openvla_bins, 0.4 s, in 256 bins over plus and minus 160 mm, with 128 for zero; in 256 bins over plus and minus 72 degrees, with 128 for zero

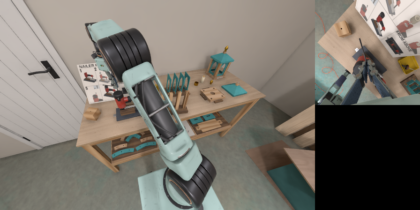R -263 -122 656, 0 69 73, 18 -72 67, 3. Base. Camera 618, 0 -69 -72

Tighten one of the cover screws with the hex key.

128 128 125 128 91 89 0 128 128 128
